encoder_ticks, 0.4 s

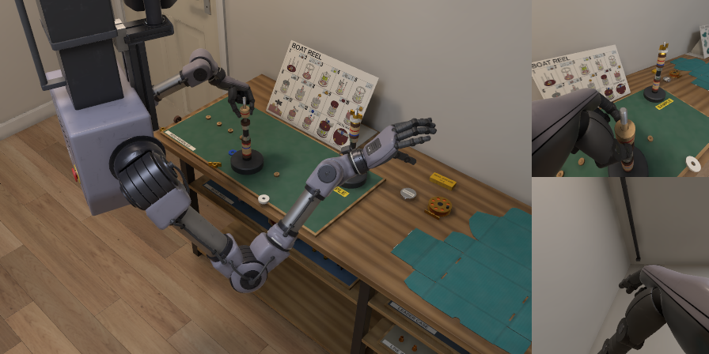R joints 26 14 111 138 30 -136, 684 -318 495, 92 -36 -18, 16 -9 98, 96, tips 15 -12 123, 26 105 124, 5 106 125, -16 106 122, -40 102 103. L joints 6 41 117 53 -74 37, 504 339 237, -1 -49 -87, -99 -12 8, 13, tips 14 -27 124, 22 -66 126, 5 -44 63, -12 -42 56, -28 -40 51. Torso joints 491. Base. Camera -134 -1170 1369, 32 68 -66, 90 -44 -1
2342,2211,3305,3617,2391,504,96,15,-12,123,26,105,124,5,106,125,-16,106,122,-40,102,103,2119,2520,3375,2655,1207,2472,13,14,-27,124,22,-66,126,5,-44,63,-12,-42,56,-28,-40,51,491,0,0,2048

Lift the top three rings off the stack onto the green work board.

2342,2212,3305,3618,2392,504,96,15,-12,123,26,105,124,5,106,125,-16,106,122,-40,102,103,2143,2556,3402,2685,1182,2512,0,16,-38,121,21,-54,122,5,-44,63,-12,-42,56,-27,-40,51,491,0,0,2048
